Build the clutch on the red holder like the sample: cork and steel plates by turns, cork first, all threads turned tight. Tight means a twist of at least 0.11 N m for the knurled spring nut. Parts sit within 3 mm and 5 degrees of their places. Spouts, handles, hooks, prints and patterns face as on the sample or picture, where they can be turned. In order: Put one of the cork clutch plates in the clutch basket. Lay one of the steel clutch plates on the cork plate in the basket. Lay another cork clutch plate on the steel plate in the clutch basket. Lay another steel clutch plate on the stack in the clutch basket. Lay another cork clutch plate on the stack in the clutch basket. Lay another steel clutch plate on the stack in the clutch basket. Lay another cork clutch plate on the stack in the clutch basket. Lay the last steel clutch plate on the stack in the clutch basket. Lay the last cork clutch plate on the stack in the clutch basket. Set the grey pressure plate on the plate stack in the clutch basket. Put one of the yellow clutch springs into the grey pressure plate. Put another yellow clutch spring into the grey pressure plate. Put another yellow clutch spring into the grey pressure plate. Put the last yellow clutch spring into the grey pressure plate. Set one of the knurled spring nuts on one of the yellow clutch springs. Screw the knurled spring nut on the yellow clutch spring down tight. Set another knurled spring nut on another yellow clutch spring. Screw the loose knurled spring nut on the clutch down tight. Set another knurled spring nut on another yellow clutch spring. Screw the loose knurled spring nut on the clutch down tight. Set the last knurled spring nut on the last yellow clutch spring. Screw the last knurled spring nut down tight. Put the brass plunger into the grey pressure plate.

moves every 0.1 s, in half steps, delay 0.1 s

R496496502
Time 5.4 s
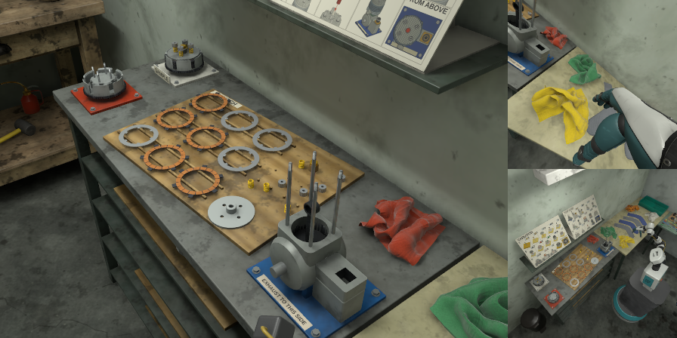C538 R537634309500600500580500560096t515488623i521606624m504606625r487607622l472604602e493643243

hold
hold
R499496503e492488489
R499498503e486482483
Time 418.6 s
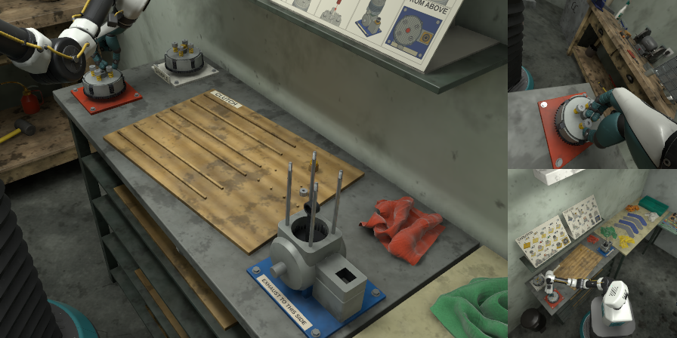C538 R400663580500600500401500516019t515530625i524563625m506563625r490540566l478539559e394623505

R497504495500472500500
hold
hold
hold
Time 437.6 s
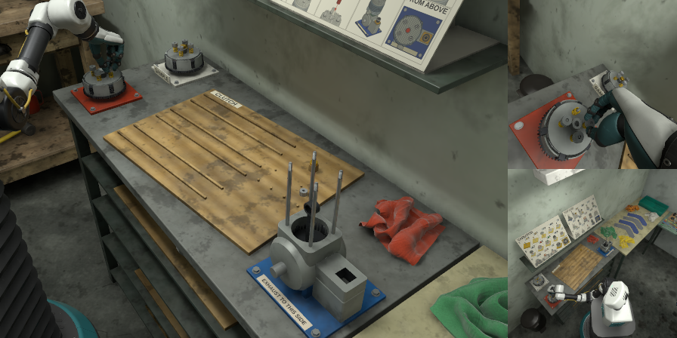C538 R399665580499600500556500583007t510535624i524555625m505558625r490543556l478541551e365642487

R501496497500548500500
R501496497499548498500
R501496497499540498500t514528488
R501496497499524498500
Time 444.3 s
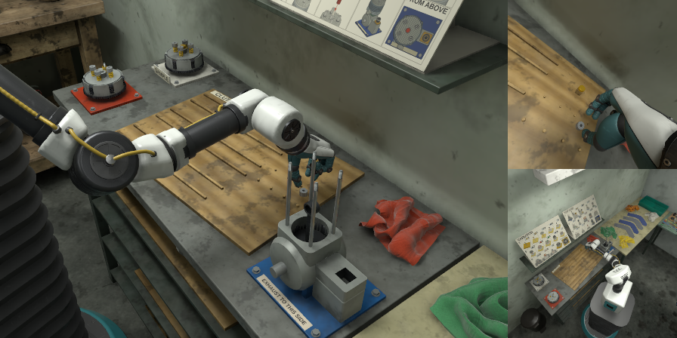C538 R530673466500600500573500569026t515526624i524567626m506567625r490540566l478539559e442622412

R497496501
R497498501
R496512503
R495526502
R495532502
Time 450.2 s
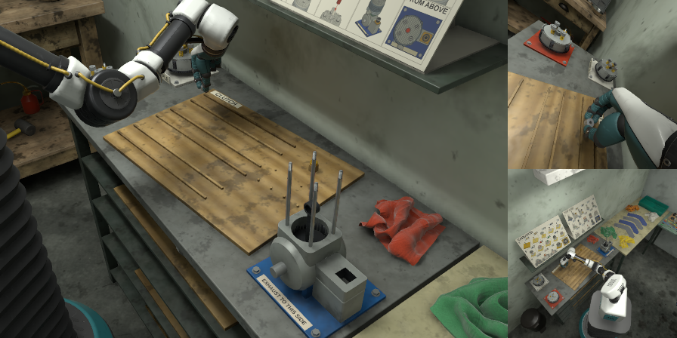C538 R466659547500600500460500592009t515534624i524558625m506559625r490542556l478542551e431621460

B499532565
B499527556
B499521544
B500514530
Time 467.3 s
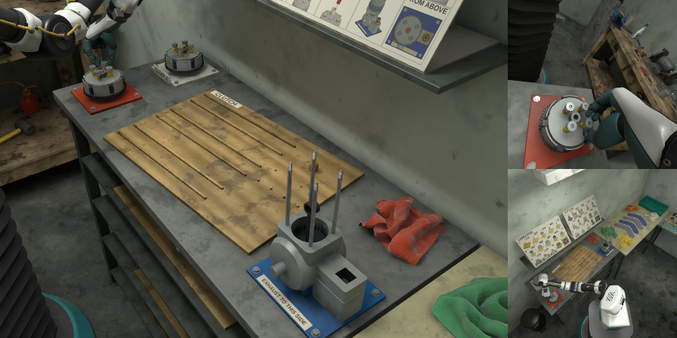C538 R394664587500600500400500499018t515530624i524563625m506563625r490540566l478539559e386616519

R496496498500564500500i499499500m501500500
R498496497500588500500t501509498i499497499m500498499r500500498l501500499
R498498497500600500500t503515495i498494497m500495497r500500497l501500497
R495498496500606500500t504518494i499492497m499493497
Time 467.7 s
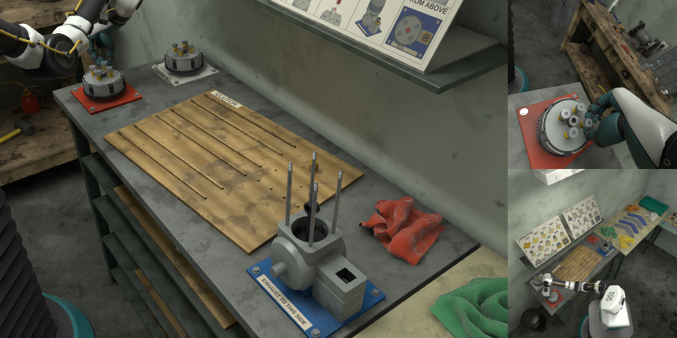C538 R394664587500600500408500539012t513532624i524559626m507560625r490540566l478539559e389625508

R494496499501608502500t505516494r500500497
R493496500501610502500t506517495i498490497m500493498r500500497l501500498
R493496500502610499500t506517494m500494498l501501498
R493496500502608499500r500500497l500501498
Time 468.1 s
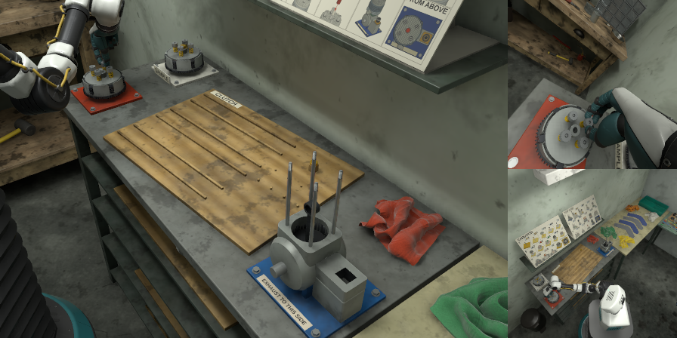C538 R395664587500600500461500592008t512535624i524559625m506557624r490540562l479540556e384637493

R493496500500610500500t507517494l500500498
R493496500500610500500r500501497l500500498
R494496502500610500500
R494496502497608500500r500501498l500501498
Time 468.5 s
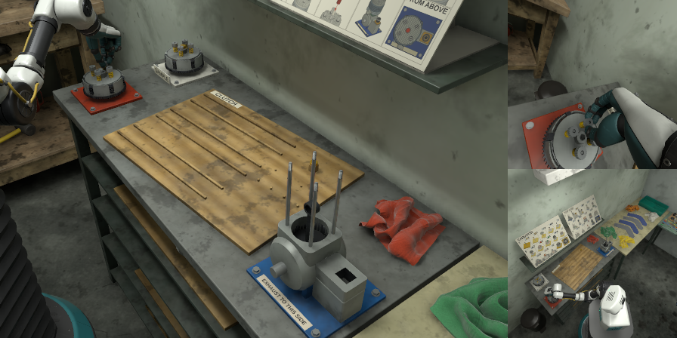C538 R395664586500600501537500593008t512535624i523559625m506557624r490540559l479540553e364642492

R494496502497610500500
R495496503499608498500t507517494i498489496r499501498
R495496503499610498500
R495496503500608500500
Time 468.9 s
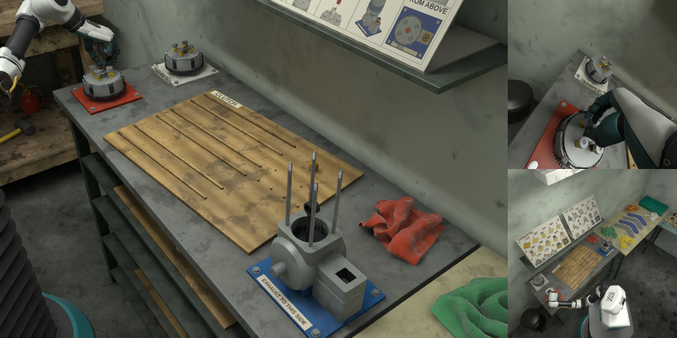C538 R394664586500600501595500532008t513535624i523559625m506557624r490541557l478541552e351636505

R495496503498608501500r500502499l500501499
R496496505498608501500
R498496504497604499500
R497494502499566498500
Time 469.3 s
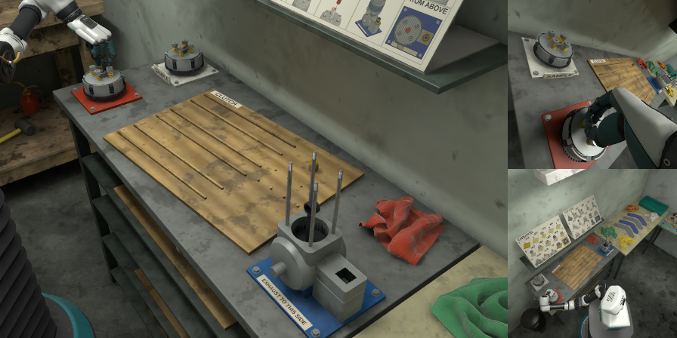C538 R394664586500600501594501466008t513535624i523559625m506557624r490543556l478542551e352626517

R498494501500528500500
hold
R498494501498500501500
hold
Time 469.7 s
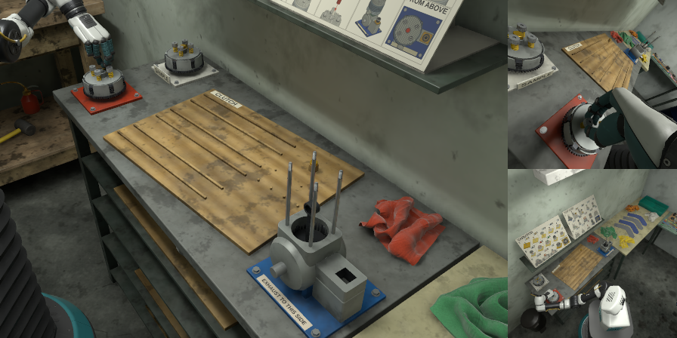C538 R394664586500600501580500439008t513535624i523559625m506557624r490543556l478542551e354620524

hold
R498494501500494500500t506513496i499492497m500496498
R498494501500488500500t502504499i500497499m500499499
R498490501500478500500t500499500i500501500m500501500
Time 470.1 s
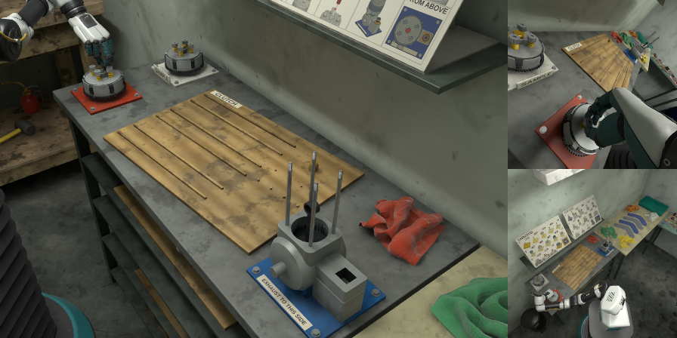C538 R394664586500600500580500440008t513535624i524559626m506557624r490543556l478542551e354620524

R499486503500462500500t500497500i499503500m500503500
R498486501500432500500t500497500i499503500m500503500
R497490499500406500500
R495496496499394498500t500499500
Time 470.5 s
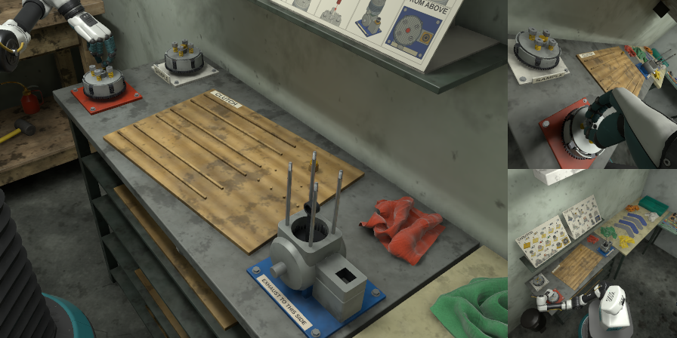C538 R394662587500600501594501465014t513532624i523562626m506560624r490543556l478542551e352626518

R496496498501392497500
R498496497501392497500
R499496498502392499500i500501500m500501500r500499501l500500501
R499496498500392500500t501499500r500499502l500499501
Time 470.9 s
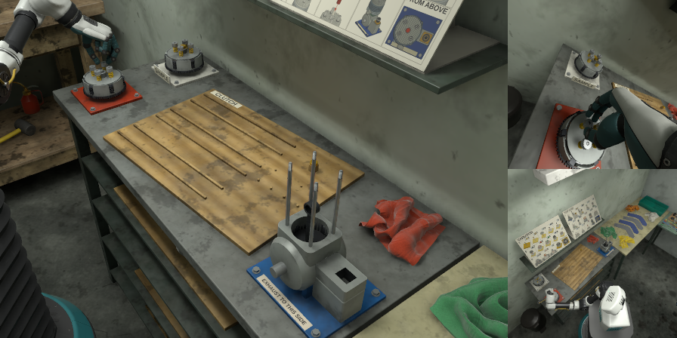C538 R394662587500600500588500548016t513531624i523563626m506561624r490543556l478542551e353639500

R499496498500392500500m500502501r500498506l501498505
R499496498502392499500i501500500r500498505l501497505
R497498500502392499500r500497504l501498505
R497498500500392500500r500499505l500500503
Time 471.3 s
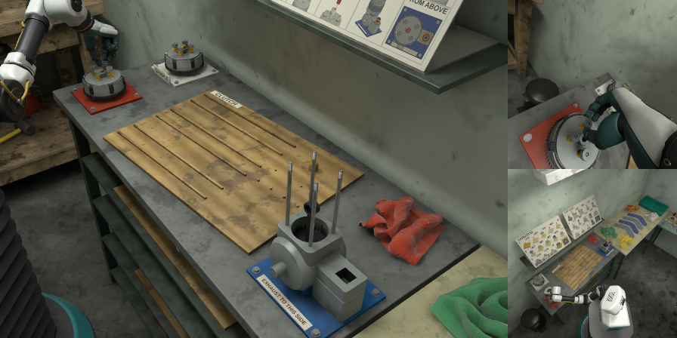C538 R394662587500600500539500592018t514530624i523564626m506563625r490541560l478540555e363642493

R499498498498392501500l500500503
R499496498498390501500t501500501
R499496498498392501500
R499496498498390501500r500500501l501500501
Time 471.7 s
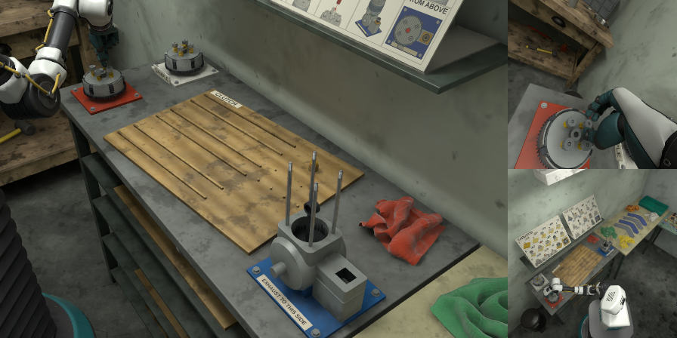C538 R394662587501600500463500593018t514530624i524564626m506563625r490540565l478539559e382637493

R499496498500390500500
R499496498500392500500
R497496499498396501500
R497498500498416501500
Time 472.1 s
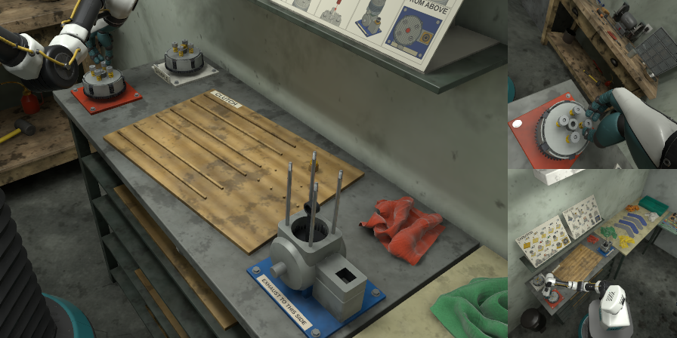C538 R394663587501600501409501541018t515530625i524564626m506563625r490540566l479539559e389626507

R496504498500446500500
R497504495500472500500
Rt500500499
hold
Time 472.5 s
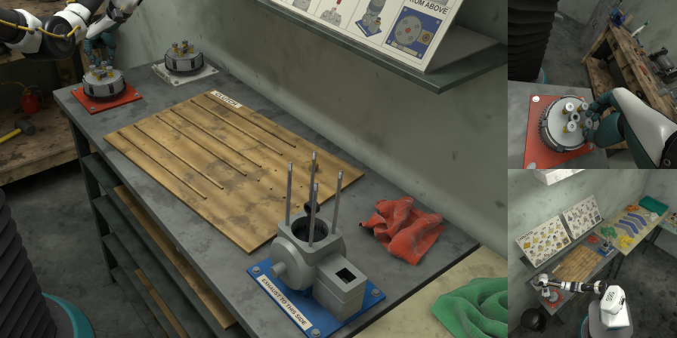C538 R394664587500600501400500499019t515529625i524564626m506563625r490540566l479539559e385616519

hold
R499496498500504500500i500494500m500495500
R499496498500512500500
R499498498500538500500t500500501i500494500m500495500
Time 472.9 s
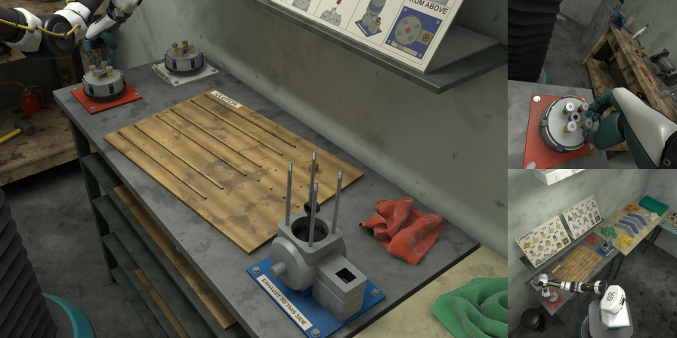C538 R394664587500600500400500499019t515529624i524563626m506562625r490540566l479539559e385616520

R498498497500564500500t500505499i499498499m500499499
R499496496500588500500t501512497i499496498m500497498r500501498l500500498
R498496497500602500500t502519494i498493497m500494497r500500497
R496496498500606500500t502514496m500495498l501500497
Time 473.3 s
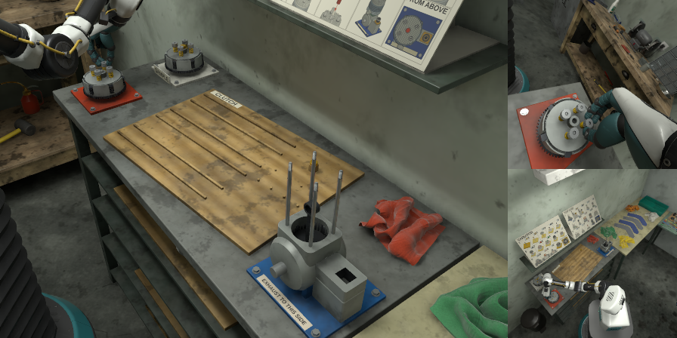C538 R394664587500600500408500539011t515532624i524558625m506558624r490540566l479539559e389626508

R494496499500608500500t502514496i498492497m500494498r500500497
R496496501500608500500t503515496i498491497m500494497r500500497l501500497
R496496501502608499500t503516495i498490497m500493497r500500497
R496496501502610499500r500500497l500500498
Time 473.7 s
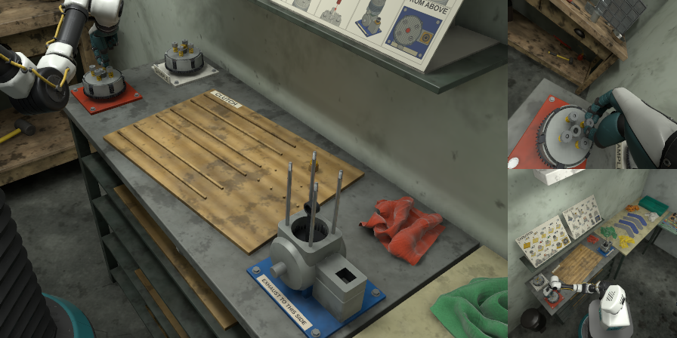C538 R394664587500600500469500595009t514533624i523558625m506557624r490540561l480539555e379639491

R496496501500610500500m499493497r500500497l500500498
R496496501500610500500
R496496501500608500500r500501498l500501498
R497496500497608500500
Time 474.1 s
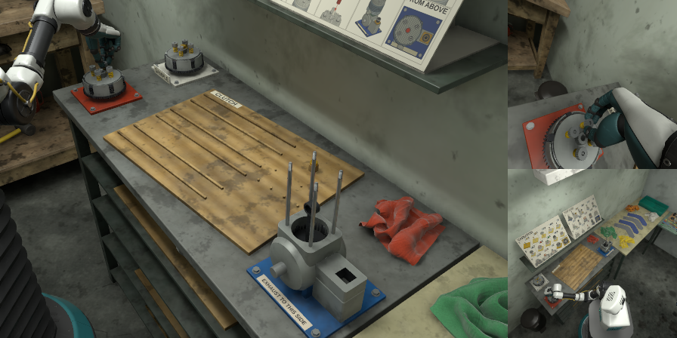C538 R394664587499600501536500593009t514533624i523557625m506557624r491540559l479539553e364642492

R497496500497610500500
R496496501497608500500r499501499l500501499
R496496501497610499500
R496496501497610500500
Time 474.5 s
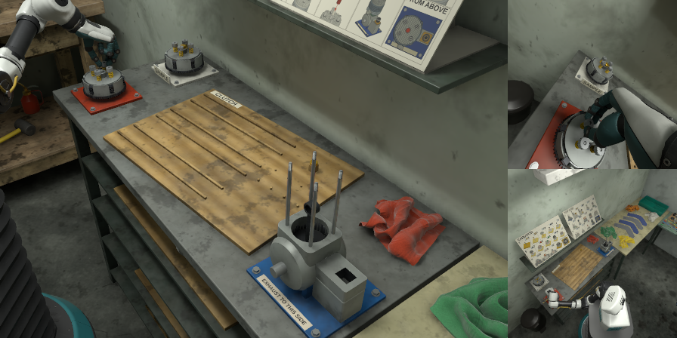C538 R394664587499600501591500542009t514533624i523557626m505557624r490541557l479540552e352638501

R496496501497610500500t504517494r500501499l500501499
R496496501498610501500
R496496501498602501500
R494494499497566500500
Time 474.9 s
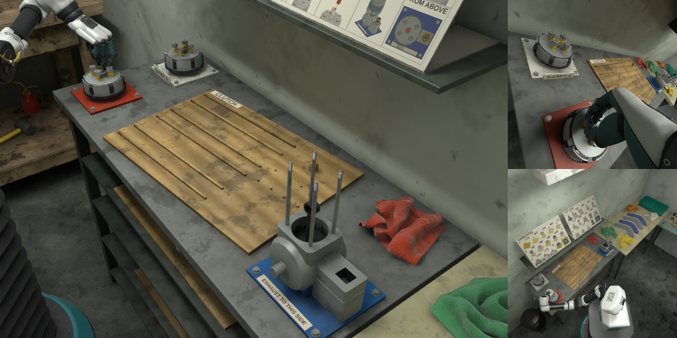C538 R394664587500600502590501457008t514534624i523557626m505557624r490542556l478542551e353622521

hold
hold
hold
R496494498500496500500t502508498i499495498m500496498r500501500
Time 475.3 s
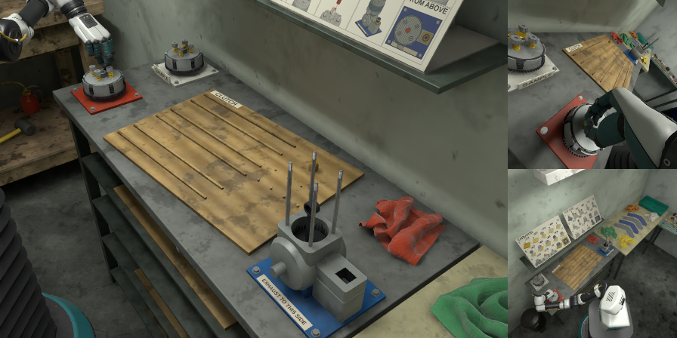C538 R394664587501600500580500440008t514534624i523558626m506557625r490542556l478542551e354619524

R497494499500490500500t499500500i500499500m500501500r500500499
R497490499500478500500t499498500i500502500m500502500r500499500
R497486499500462500500t499496500i500503500m500504500r500499500
R497486499500434500500
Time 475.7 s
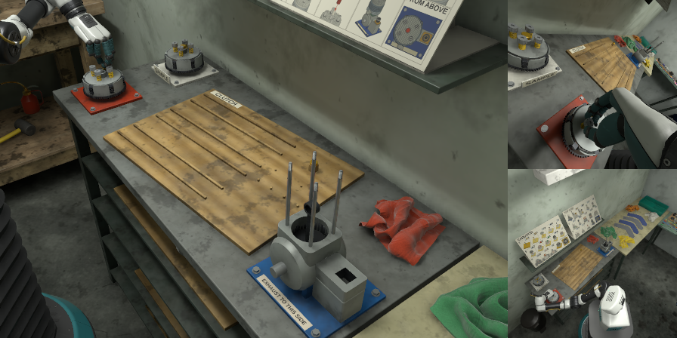C538 R394664587500600500584500446011t514533624i524560626m505559625r490542556l478542551e353621522

R496492498500408500500t500499500r500501500
R497498495500396500500
R499498496500394500500i500503500m500501500r500499504l500499501
R501496497501392497500t501500500r500499503l501498505
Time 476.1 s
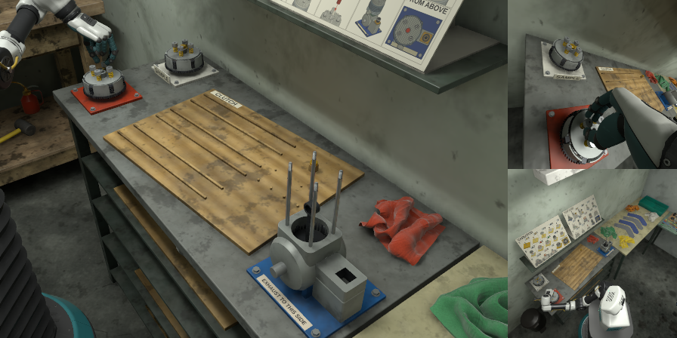C538 R394662587499600500599501511016t514531624i524562626m505562625r490542556l478542551e351635506

R499496498501392497500m501501500r500499507l500498504
R499498498501390497500l501498506
R499498498500390500500i500499500m501501501r500500503l500499504
R497496500500390500500r500500502l500500504
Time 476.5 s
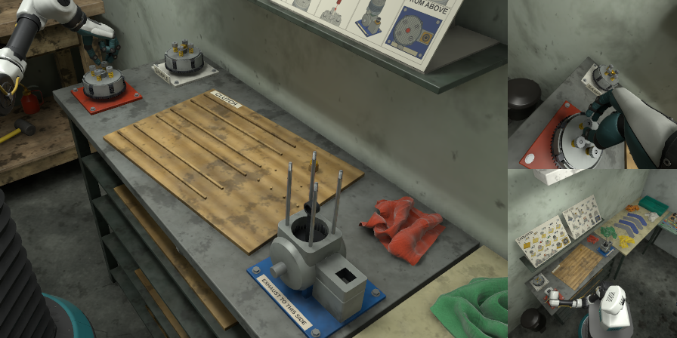C538 R394662587500600500571500571018t515531624i524564626m506563625r490540562l478540555e355640497

R496496498500392500500r500500502l500500502
R496498498500392500500t500499501
R498498497500392500500r500500502
R499496498498392501500
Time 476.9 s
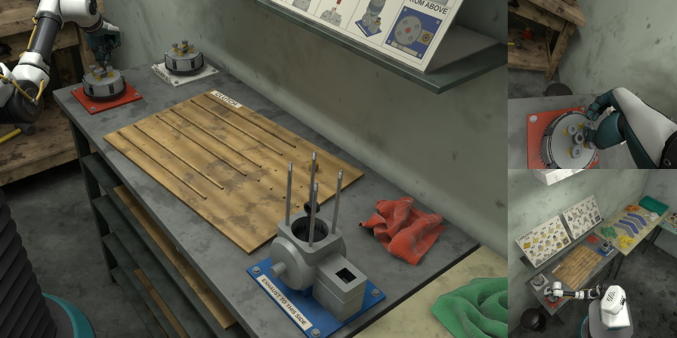C538 R394662587501600501491500600018t515530624i524563626m507564626r490541565l478539559e378639491

R499496498498392501500
R500496500498392501500
R499496498498392501500
R499496498498392501500
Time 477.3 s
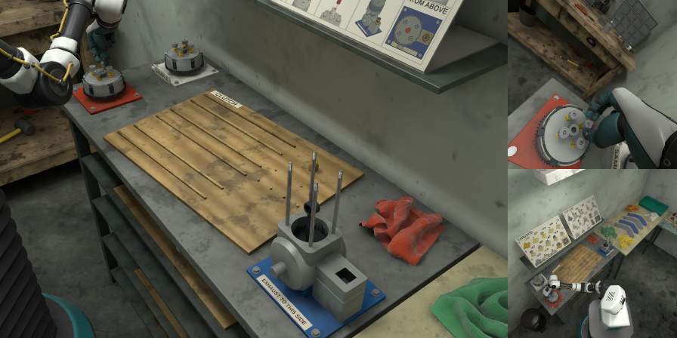C538 R394663587501600500431501572019t515530625i524563626m507564626r490540566l479539559e388632498

R497496499498394501500
R497500499501418502500
R496504498500444500500
R498504494500472500500
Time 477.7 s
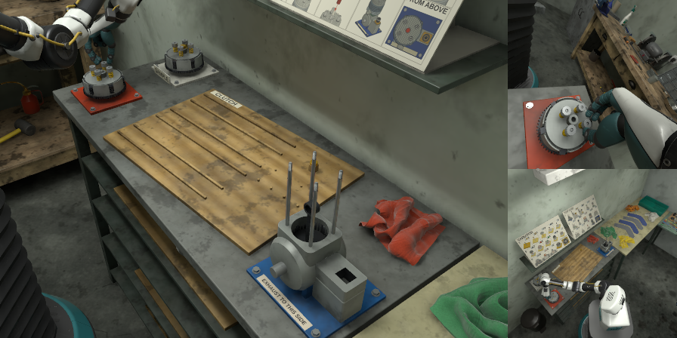C538 R394663587500600501401500510019t515530625i524563626m507564626r490540566l479539559e387619516

hold
hold
hold
R497498500499504498500t500507500i500494500m500494500
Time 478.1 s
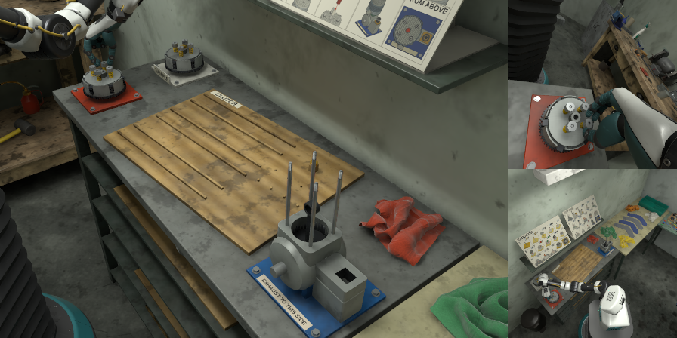C538 R394664587499600500400499498019t515530625i524563626m507564626r490540566l479539559e386616519

R497498500499512498500
R497498500500538500500t500503499i500498499m500499499
R498498497500564500500t501507497i500498498m499500498r500500499
R497496495500588500500t501511496i499496498m499498498r500500497l501500498
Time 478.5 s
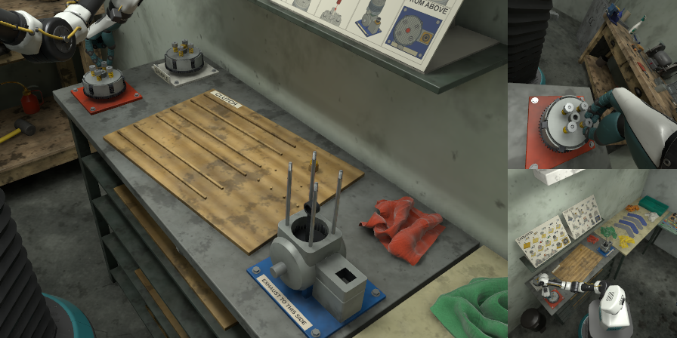C538 R394664587500600500400500510012t515532625i524559626m507559626r490540566l479539559e386619517

R495496496500602500500t503515495i499494498m499495498
R493496497503608500500t504517494i498492497m500494497r500500497l501501497
R494496499503608500500t505517494r500500497
R493496500501608502500t506518494i498491497m500494498l500500498
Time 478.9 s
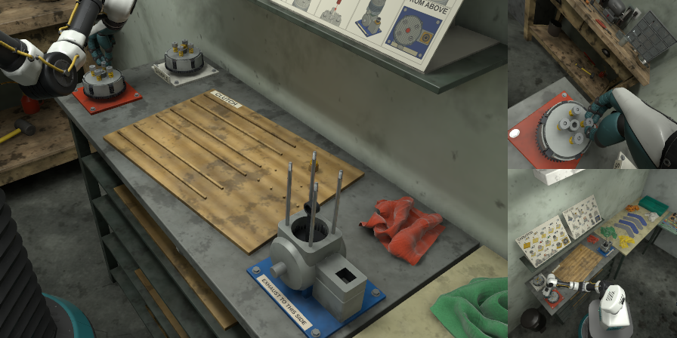C538 R395664587501600499429501570009t513534624i524559625m506558624r490540563l479539557e388632499

R493494500501608502500r500500497l500500498
R493494500502610499500l500500498
R493496500502610499500m500495498r499500497l500501498
R494496502500610500500
